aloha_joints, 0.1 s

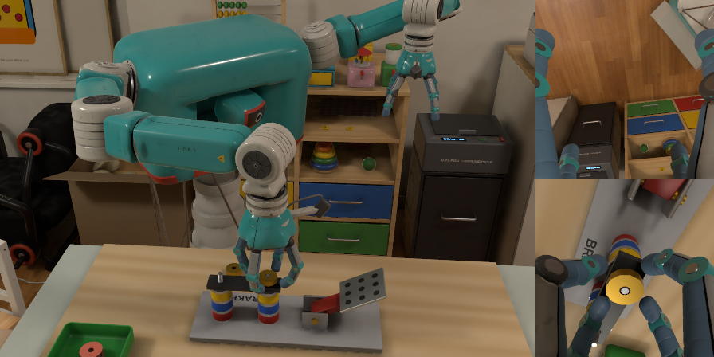R joints 99 41 -78 58 99 -93 95, 608 -205 106, 0 0 -100, 54 -84 0, 41, tips 0 -27 123, 27 0 123, 0 27 123, -27 0 123. L joints 94 92 -61 126 -64 97 -31, 353 322 182, 0 0 -100, 0 -100 0, 126, tips 0 73 123, 73 0 123, 0 -73 123, -73 0 123. Torso joints 297. Camera 1215 -562 684, -75 44 -50, 52 86 -2
[1.636, 1.597, -1.072, 2.194, -1.123, 1.700, -0.549, 1.00, 0.000, 0.073, 0.123, 0.073, 0.000, 0.123, 0.000, -0.073, 0.123, -0.073, 0.000, 0.123, 1.725, 0.719, -1.359, 1.014, 1.730, -1.622, 1.656, 0.33, 0.000, -0.027, 0.123, 0.027, 0.000, 0.123, 0.000, 0.027, 0.123, -0.027, 0.000, 0.123, 0.297]

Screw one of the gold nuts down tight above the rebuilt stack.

[1.638, 1.598, -1.071, 2.194, -1.122, 1.701, -0.549, 1.00, 0.000, 0.073, 0.123, 0.073, 0.000, 0.123, 0.000, -0.073, 0.123, -0.073, 0.000, 0.123, 1.731, 0.721, -1.373, 1.017, 1.739, -1.615, 1.177, 0.33, 0.000, -0.027, 0.123, 0.027, 0.000, 0.123, 0.000, 0.027, 0.123, -0.027, 0.000, 0.123, 0.296]
